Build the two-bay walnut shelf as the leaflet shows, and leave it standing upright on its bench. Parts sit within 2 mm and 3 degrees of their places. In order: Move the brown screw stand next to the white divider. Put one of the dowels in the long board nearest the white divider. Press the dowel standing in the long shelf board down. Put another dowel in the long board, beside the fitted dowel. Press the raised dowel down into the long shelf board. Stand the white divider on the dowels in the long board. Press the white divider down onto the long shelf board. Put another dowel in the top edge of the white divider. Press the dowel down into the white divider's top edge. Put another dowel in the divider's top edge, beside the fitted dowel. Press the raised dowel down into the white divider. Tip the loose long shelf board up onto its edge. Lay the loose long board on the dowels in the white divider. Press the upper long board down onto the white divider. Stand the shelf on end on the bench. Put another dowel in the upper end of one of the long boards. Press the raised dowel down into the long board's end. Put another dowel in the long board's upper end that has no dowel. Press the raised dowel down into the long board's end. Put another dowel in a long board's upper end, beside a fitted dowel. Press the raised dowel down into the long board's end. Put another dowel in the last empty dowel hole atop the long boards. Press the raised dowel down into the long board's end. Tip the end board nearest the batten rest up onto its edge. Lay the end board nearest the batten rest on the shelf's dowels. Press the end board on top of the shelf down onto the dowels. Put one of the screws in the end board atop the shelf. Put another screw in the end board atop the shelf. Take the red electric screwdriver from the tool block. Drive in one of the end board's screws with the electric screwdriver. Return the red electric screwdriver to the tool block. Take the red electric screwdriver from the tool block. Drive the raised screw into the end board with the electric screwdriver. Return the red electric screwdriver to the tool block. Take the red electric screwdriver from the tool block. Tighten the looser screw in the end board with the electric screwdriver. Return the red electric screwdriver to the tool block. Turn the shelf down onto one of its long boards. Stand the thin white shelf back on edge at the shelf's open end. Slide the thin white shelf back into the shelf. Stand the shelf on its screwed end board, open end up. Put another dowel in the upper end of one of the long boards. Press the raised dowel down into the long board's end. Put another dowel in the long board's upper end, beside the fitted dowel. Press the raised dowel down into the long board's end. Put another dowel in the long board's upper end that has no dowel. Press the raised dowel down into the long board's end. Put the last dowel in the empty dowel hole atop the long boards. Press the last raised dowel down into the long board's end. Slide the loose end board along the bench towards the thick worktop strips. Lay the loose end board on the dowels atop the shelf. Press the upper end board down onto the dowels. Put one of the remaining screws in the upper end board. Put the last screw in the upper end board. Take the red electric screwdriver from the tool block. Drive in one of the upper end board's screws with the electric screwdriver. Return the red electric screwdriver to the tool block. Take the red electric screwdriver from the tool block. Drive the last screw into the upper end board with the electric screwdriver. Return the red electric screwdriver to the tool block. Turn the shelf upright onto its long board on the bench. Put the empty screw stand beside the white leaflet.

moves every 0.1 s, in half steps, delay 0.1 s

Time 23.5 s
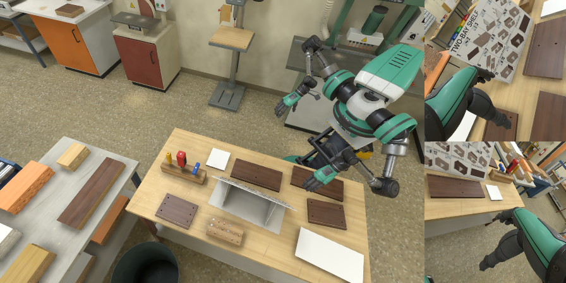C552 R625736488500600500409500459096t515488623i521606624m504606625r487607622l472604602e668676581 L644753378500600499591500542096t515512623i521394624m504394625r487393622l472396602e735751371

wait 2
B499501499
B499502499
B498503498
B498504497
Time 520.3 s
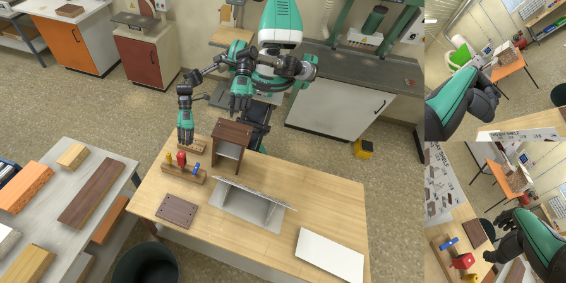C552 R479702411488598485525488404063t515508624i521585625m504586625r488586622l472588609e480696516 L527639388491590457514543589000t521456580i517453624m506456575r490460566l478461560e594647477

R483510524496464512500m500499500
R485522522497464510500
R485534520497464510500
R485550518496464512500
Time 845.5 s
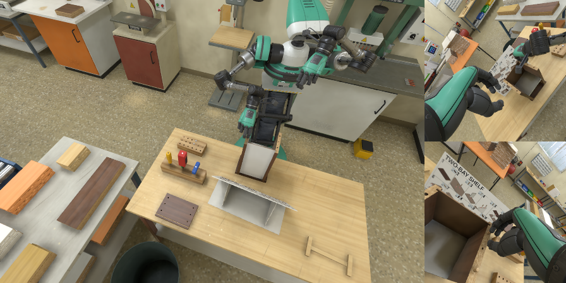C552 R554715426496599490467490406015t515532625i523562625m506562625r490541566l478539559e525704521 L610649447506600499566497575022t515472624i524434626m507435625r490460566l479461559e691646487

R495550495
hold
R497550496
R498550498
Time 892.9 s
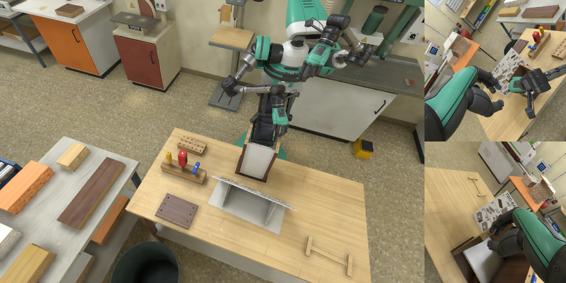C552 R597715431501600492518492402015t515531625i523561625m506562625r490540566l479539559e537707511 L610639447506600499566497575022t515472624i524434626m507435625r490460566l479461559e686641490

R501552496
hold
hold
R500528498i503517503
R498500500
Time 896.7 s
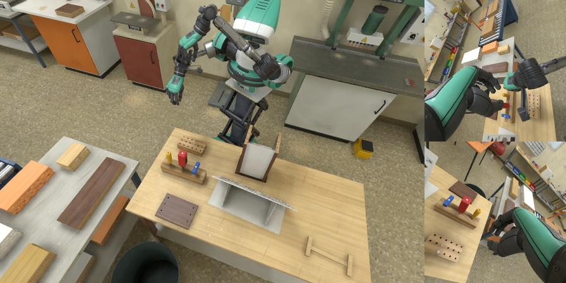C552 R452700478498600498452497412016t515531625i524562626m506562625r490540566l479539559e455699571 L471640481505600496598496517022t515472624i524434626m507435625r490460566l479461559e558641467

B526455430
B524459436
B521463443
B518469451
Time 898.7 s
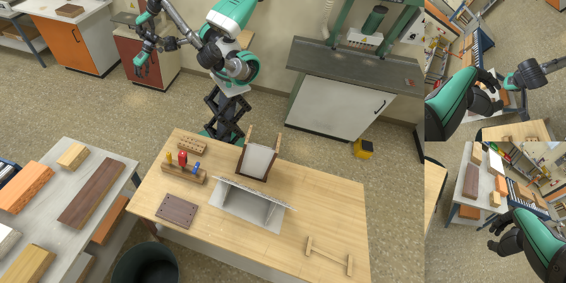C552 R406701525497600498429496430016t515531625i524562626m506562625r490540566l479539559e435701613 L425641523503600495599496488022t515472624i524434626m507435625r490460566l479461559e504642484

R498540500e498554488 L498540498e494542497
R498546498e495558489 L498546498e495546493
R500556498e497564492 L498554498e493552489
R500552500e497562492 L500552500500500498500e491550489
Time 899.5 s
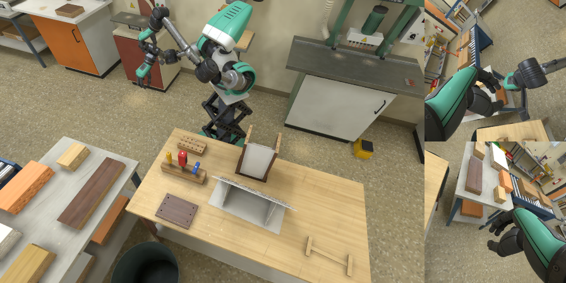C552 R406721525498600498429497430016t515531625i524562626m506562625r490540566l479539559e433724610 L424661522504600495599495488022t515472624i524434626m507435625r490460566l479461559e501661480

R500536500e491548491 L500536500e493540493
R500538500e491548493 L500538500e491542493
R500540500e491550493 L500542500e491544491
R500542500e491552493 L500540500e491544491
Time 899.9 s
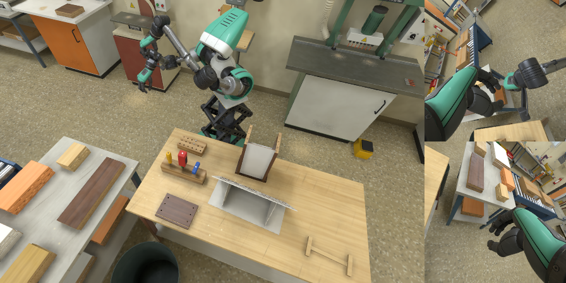C552 R405730525498600498429497430016t515531625i524562626m506562625r490540566l479539559e432735609 L424670522504600495599495488022t515472624i524434626m507435625r490460566l479461559e499670478

R502540500e489550490 L502538500e491544493
R502542500e489554490 L502542500e489546490
R500540500e489554489 L502542500e489546490
R500538500e489552489 L502540500e489544490
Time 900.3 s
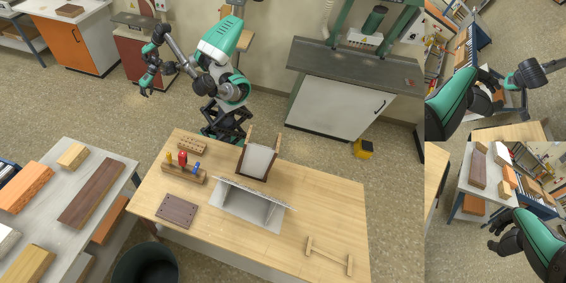C552 R406739525498600498429497430016t515531625i524562626m506562625r490540566l479539559e430747607 L424679522504600495599495488022t515472624i524434626m507435625r490460566l479461559e497680476

R502536500e487550488 L502536500e489542492
R502528502e486548484 L504528503e490540497
R502516502500500502500e486538482 L506516503500500502500e492530501
R502504500e494518487
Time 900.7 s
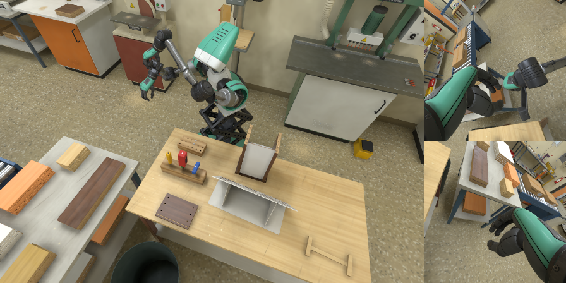C552 R406745525497600498429497430016t515531625i524562626m506562625r490540566l479539559e427757604 L424685522503600495599496488022t515472624i524434626m507435625r490460566l479461559e495688475

L504498503
hold
hold
R500504500
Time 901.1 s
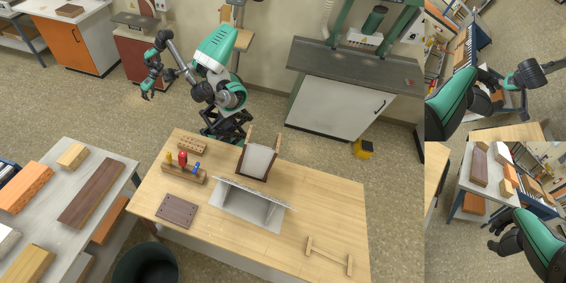C552 R406745525497600498429496430016t515531625i524562626m506562625r490540566l479539559e427757603 L425684523503600495599497488022t515472624i524434626m507435625r490460566l479461559e495688475

hold
Lt500506501i500492500m500496500
Lt499526502i500470499m500480501r499499511l500500503
Lt499547494i499450490m499457495r497480539l499496526
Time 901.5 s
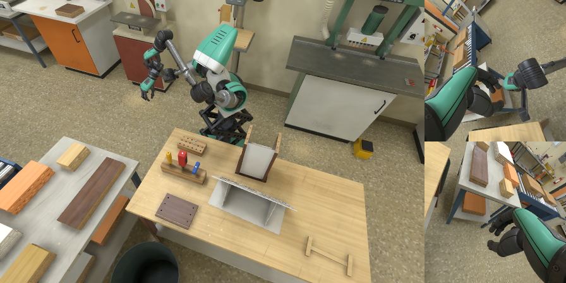C552 R406745525497600498429497430016t515531625i524562626m506562625r490540566l479539559e427757603 L425685523503600495599496488039t515480626i524424626m507429626r490460569l479461560e495688475

Lt498551486i498448482m498446486r496439546l495466545
L500500500t500540480i497466483m497456482r497416526l490426529
Li498484489r500435502l489423501
Lt501509492l496452483
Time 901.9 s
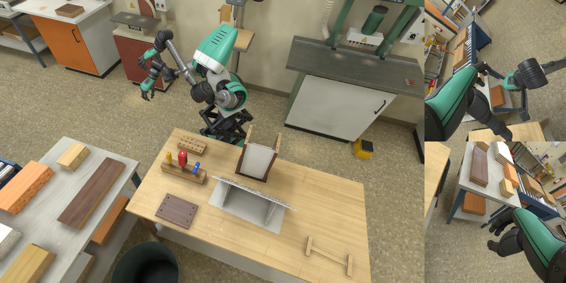C552 R406745525497600498429497430016t515531625i524562626m506562625r490540566l479539559e427757603 L425685523503600495599496488096t514534609i522372608m504372610r486382612l470395601e495688475

Lr501487493l501484487
L501502496l501492491
L499508476500496500500
L499514447500490500500
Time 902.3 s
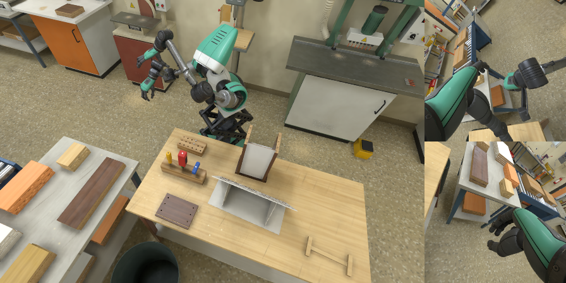C552 R406745525497600498429496430016t515531625i524562626m506562625r490540566l479539559e427757603 L425685521503600495599496489096t515537606i522371607m504370608r487370605l469375584e495689474

L497522417500482500500
L496528397500478500500
L496530391502478500500
L496530391500478502500
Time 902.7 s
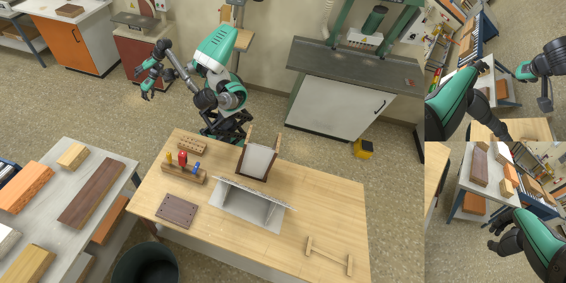C552 R406745525497600498429497430016t515531625i524562626m506562625r490540566l479539559e427757603 L424691501503600496600497503096t515537606i522371607m504370608r487369605l469375583e500694463

L496530391500478502500
L496530391500478500500
L499528389500478500500
L501528387500478502500
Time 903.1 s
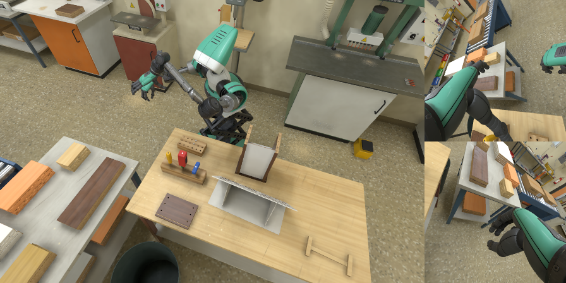C552 R406745525497600498429497430016t515531625i524562626m506562625r490540566l479539559e427757603 L423697477503600497598497520096t515537606i522371607m504370608r487369605l469375583e507699455

L503528389500476502500
L505526390500476500500
L509524388500478500500
L513524389500478502500
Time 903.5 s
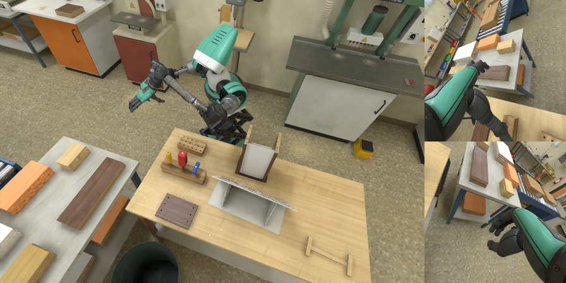C552 R406745525497600498429497430016t515531625i524562626m506562625r490540566l479539559e427757603 L424703453503600498593498536096t515537606i522371607m504370608r487369605l469375583e513704449

L517522389500476502500
L517520389498476502500
L519520390498478500500
L521520390500478500500
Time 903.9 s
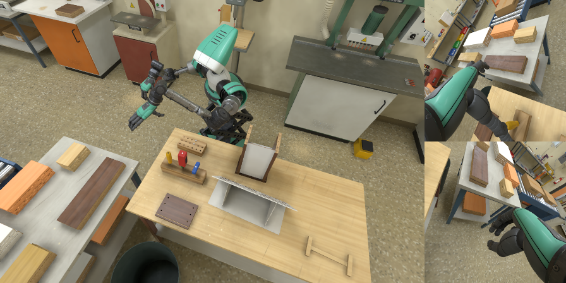C552 R406745525497600498429497430016t515531625i524562626m506562625r490540566l479539559e427757603 L428708430503600498586498551096t515537606i522371607m504370608r487369605l469375583e517707445

L521520390500478502500
L523522390500476502500
L523524390500476502500
L524526392498478502500
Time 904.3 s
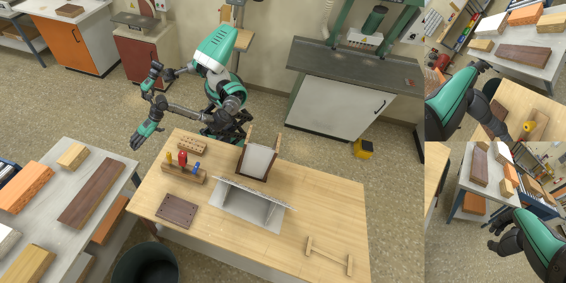C552 R406745525497600498429497430016t515531625i524562626m506562625r490540566l479539559e427757603 L433713406502600500576498565096t515537606i522371607m504370608r487369605l469375583e519708444

L528536397498478502500
L531548403498478502500
L534558410500478502500
L538564414500480500500
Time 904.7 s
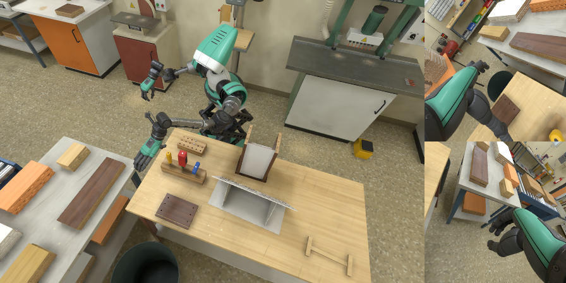C552 R406745525497600498429497430016t515531625i524562626m506562625r490540566l479539559e427757603 L439722385501600500565499576096t515537606i522371607m504370608r487369605l469375583e519711443

L541574421500482500500
L541578431498482502500
L545582435498482502500
L544584439500484502500
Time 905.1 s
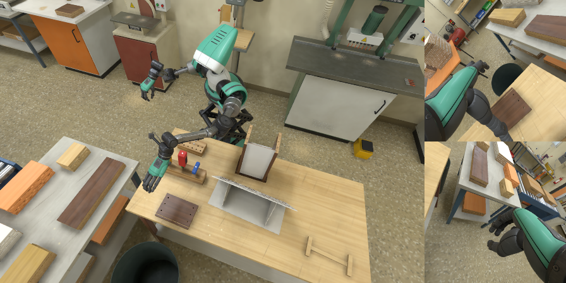C552 R406745525497600498429497430016t515531625i524562626m506562625r490540566l479539559e427757603 L448739369501600500554499584096t515537606i522371607m504370608r487369605l469375583e524718440

L546588440500484502500
L544588441500482502500
L544586441500482500500
L542586443500484500500
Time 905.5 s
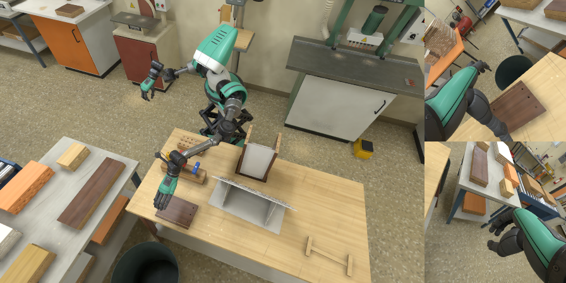C552 R406745525497600498429497430016t515531625i524562626m506562625r490540566l479539559e427757603 L458758357500600501543499590096t515537606i522371607m504370608r487369605l469375583e526725439

L534582454500488500500
L524576469500492502500
L512572483500494502500
L507570493
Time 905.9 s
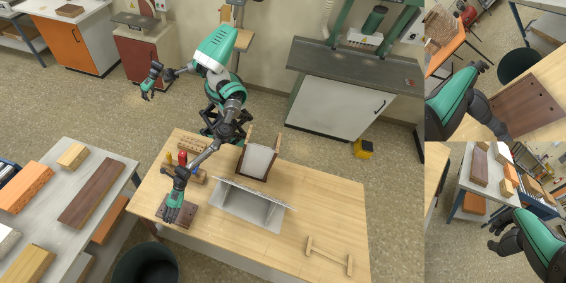C552 R406745525497600498429497430016t515531625i524562626m506562625r490540566l479539559e427757603 L464775349500600501537499593096t515537606i522371607m504370608r487369605l469375583e524731439

L500564498
L500556500
L500534502
hold
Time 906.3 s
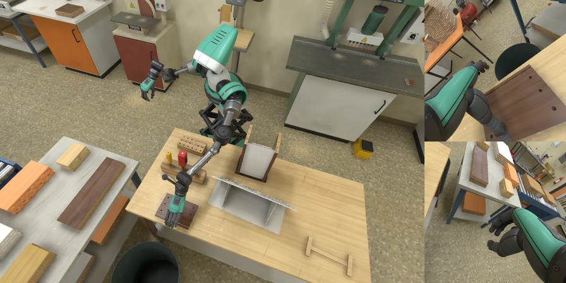C552 R406745525497600498429497430016t515531625i524562626m506562625r490540566l479539559e427757603 L464786349500600501536499593096t515537606i522371607m504370608r487369605l469375583e524735439

hold
hold
hold
L498500500
L498498500
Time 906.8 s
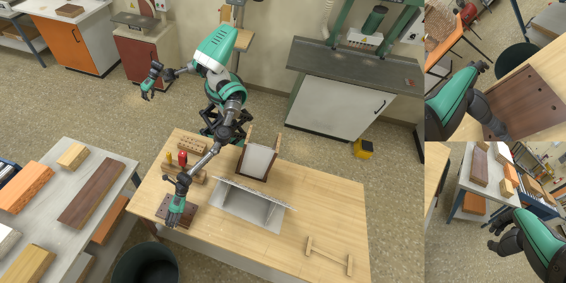C552 R406745525497600498429497430016t515531625i524562626m506562625r490540566l479539559e427757603 L464786349500600501536499593096t515537606i522371607m504370608r487369605l469375583e524735439

hold
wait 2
Lt500499500i500500501
Lt501496504i500505506m500503503r500501501
Lt501488511i499514513m500510509r500506505l500503504
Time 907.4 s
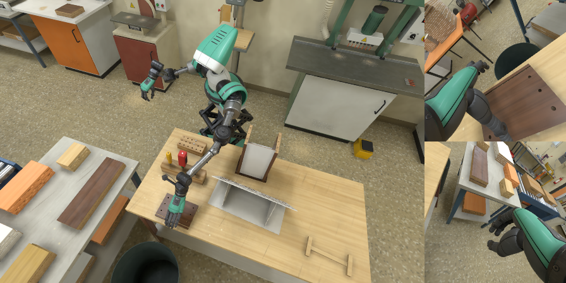C552 R406745525497600498429497430016t515531625i524562626m506562625r490540566l479539559e427757603 L463786349500600501536499593096t515536607i522371608m504371609r487370605l469375583e524735439

Lt501482514i500520515m500518514r500510509l501508509
Lt500481512i500516510m500519513r500519514l502516516
Li500512506m500514509r500514510
Lt499493503r500511506
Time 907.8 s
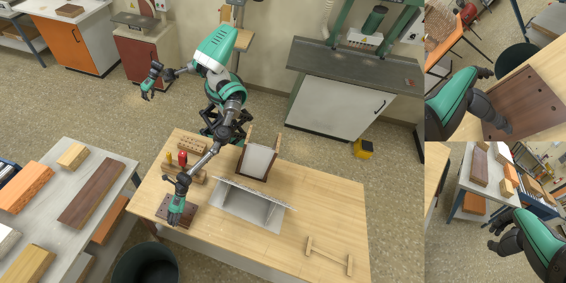C552 R406745525497600498429497430016t515531625i524562626m506562625r490540566l479539559e427757603 L463786349500600501536499593096t515515622i521391623m504391624r487386619l471389598e524735439

Lm500503501r500507503l501507505
hold
L508504501
L524510503
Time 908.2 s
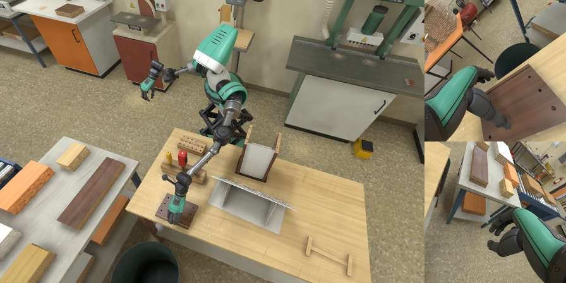C552 R406745525497600498429497430016t515531625i524562626m506562625r490540566l479539559e427757603 L464786349500600501536499593096t515512623i521394624m504394625r488393621l472396602e525735439

L538516505498500500500
L543520508
L535520507
L522518503
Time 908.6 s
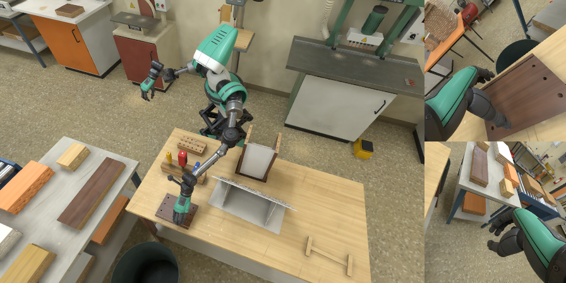C552 R406745525497600498429497430016t515531625i524562626m506562625r490540566l479539559e427757603 L472790350500600499536501593096t515512623i521394624m504394625r488393622l472396602e537737437

L510518501
L502518502
L502516500
hold
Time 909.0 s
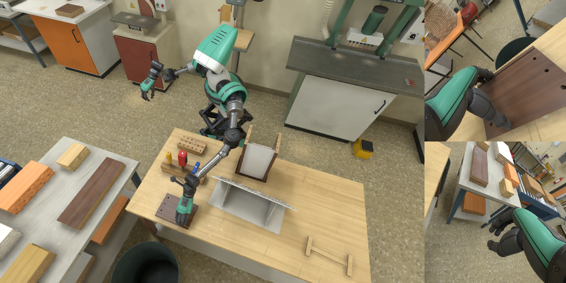C552 R406745525497600498429497430016t515531625i524562626m506562625r490540566l479539559e427757603 L473794350500600500536501593096t515512623i521394624m504394625r488393622l472396602e538738437

hold
L500504500
hold
Lm500499501
Lt501500500
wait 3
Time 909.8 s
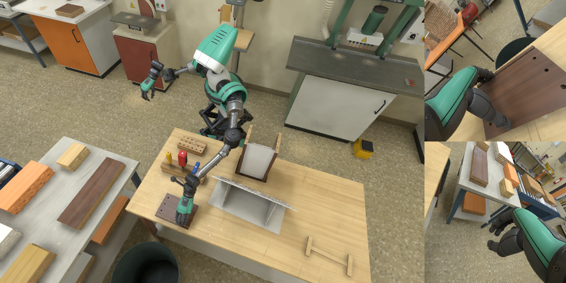C552 R406745525497600498429496430016t515531625i524562626m506562625r490540566l479539559e427757603 L473794351499600499536501593096t515512623i521394624m504394626r488393622l472396602e538738437

L495506505m500498500
L489508511
L478508517502502498500
L469508524
L464506528
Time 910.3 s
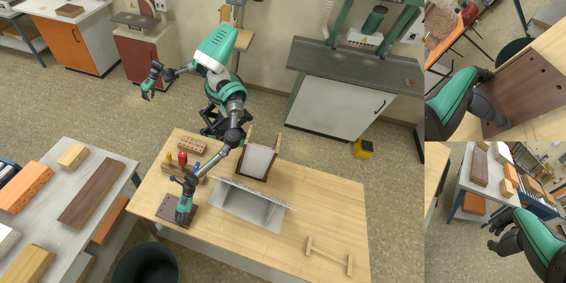C552 R406745525497600498429496430016t515531625i524562626m506562625r490540566l479539559e427757603 L470794353500600499537501593096t515513623i521394624m503391625r488393622l472396602e538738437

L466506528m502503500
L466506528m502505501
L466506530t500499500
L468506528m502508502
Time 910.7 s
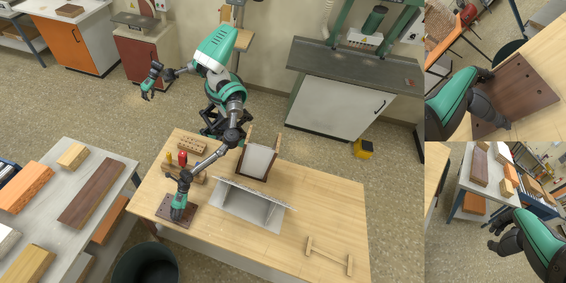C552 R406745525497600498429497430016t515531625i524562626m506562625r490540566l479539559e427757603 L463794358500600499537501593096t515514622i521394624m503389624r488393622l472396602e536738437

L471506524t501498501m502508502
L482506516t501497501m502509502
L491506509m502509502
hold
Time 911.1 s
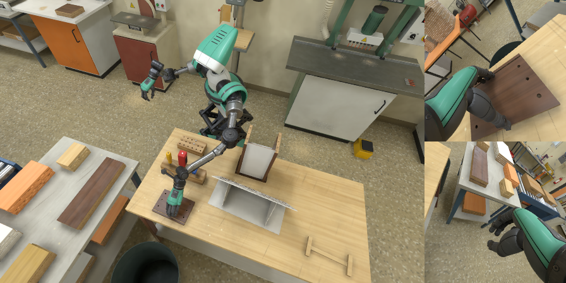C552 R406745525497600498429496430016t515531625i524562626m506562625r490540566l479539559e427757603 L459794362500600499536501593096t515513623i521394624m504391625r488393622l472396602e535738437

Lm502509501
Lt501497500m502510501
Li500501500
Lt501497501m501510502
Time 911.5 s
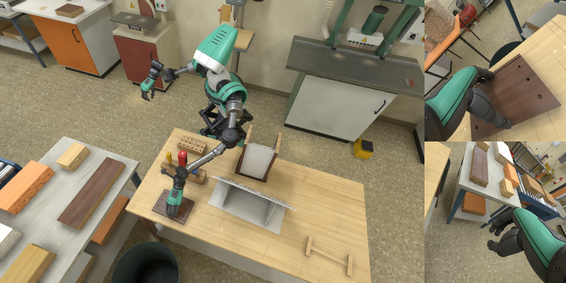C552 R406745525497600498429497430016t515531625i524562626m506562625r490540566l479539559e427757603 L458794362500600499537501593096t516511623i521394624m505393624r488393622l472396602e535738437

Lt500497501
Lt500496501
Li500499500
Lt500498500m501510502
hold
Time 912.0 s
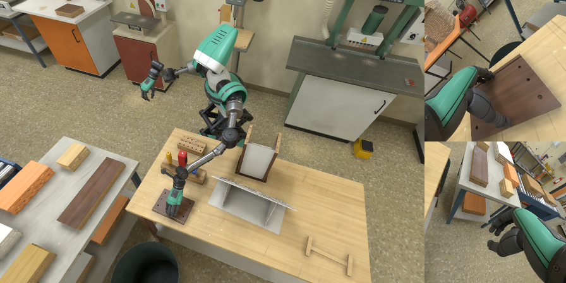C552 R406745525497600498429496430016t515531625i524562626m506562625r490540566l479539559e427757603 L458794362500600499537501593096t516509623i521394624m505393625r488393622l472396602e535738437

hold
Lm500510502
hold
Lm500510502
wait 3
Lm501511501
hold
hold
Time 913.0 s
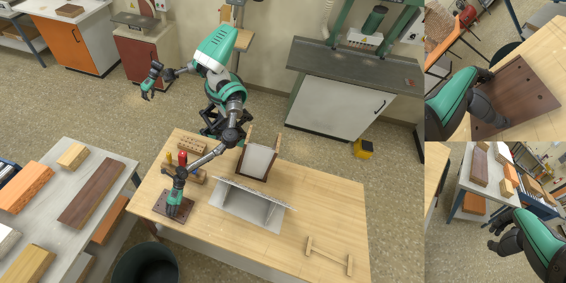C552 R406745525497600498429497430016t515531625i524562626m506562625r490540566l479539559e427757603 L458794362500600499537502593096t516509623i521394624m504394625r488393622l472396602e535738437

hold
hold
Lm500509502
hold
hold
hold
Lm501508501
hold
hold
hold
Lm500507501
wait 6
Lm501506501
hold
hold
hold
Lm500506502
hold
hold
hold
hold
Lm501505501
hold
hold
hold
hold
hold
Lm500505500
hold
hold
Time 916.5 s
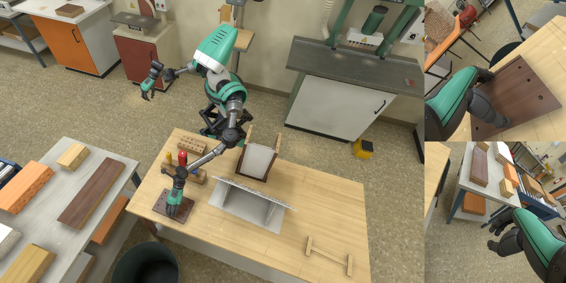C552 R406745525497600498429496430016t515531625i524562626m506562625r490540566l479539559e427757603 L458794362500600499537502593096t516509623i521394624m504394625r488393622l472396602e535738437

Lm500504501
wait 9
Lm501504502
hold
hold
hold
hold
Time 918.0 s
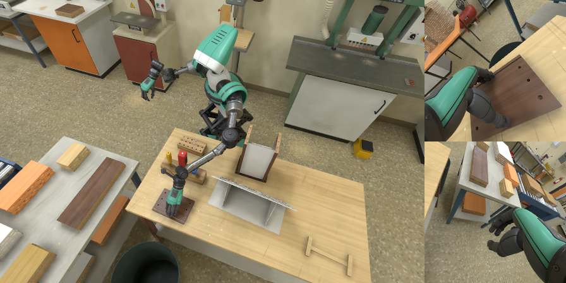C552 R406745525497600498429496430016t515531625i524562626m506562625r490540566l479539559e427757603 L458794362500600498537502593096t516508623i521394624m504394626r488393622l472396602e535738437

hold
Lm501504501
hold
hold
hold
Lm501504500
hold
Lm500504500
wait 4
Lm500504501
hold
Lm501504502
hold
hold
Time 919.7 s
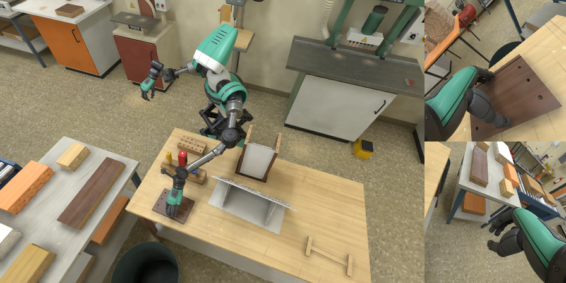C552 R406745525497600498429496430016t515531625i524562626m506562625r490540566l479539559e427757603 L458794362500600499537501593096t515508623i521394624m504394625r488393622l472396602e535738437

L500488502
L500468502
L500450500t500502500m500503500
L500440500t500504500m499498499
